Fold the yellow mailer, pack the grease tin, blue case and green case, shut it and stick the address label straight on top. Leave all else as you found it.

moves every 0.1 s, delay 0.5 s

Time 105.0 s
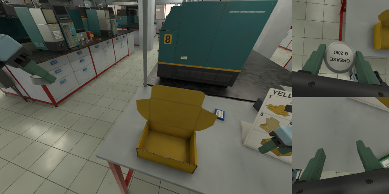C537 R612603297500599514600500497059e646550220 L426544324521588542590500456054e366539261

L541532500499497500500e521505525
L541531501500497500500e523505525
L541530500500497500500
L542530500499497500500
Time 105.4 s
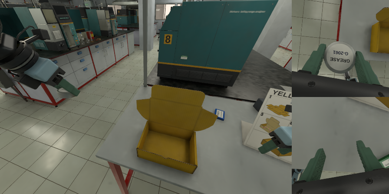C537 R612603297500599514600500497059e645550220 L443560324518589542591500459054e371543269

L542528500
L543528501500498500500
L543527501500497500500
L544526500499497500500e540509521
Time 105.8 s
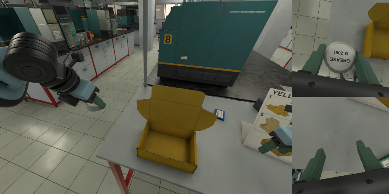C537 R612603297500599514600500497059e645550220 L460574324516589542593500463054e382546281

L544526500499498500500e541509518
L544525500500498500500e543511515
L546521499500499500500e545510513
L548517498499500500500e547508511
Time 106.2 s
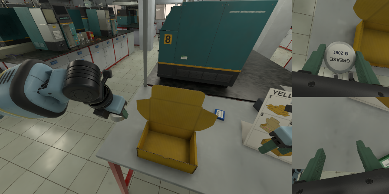C537 R612603297500599514600500497059e646550220 L479586324515590542594500467054e398551292

L550514497e549507508
L550513497499500500500e549506504
L548519500499500500500e547509500
L542527505499501500500e541513497
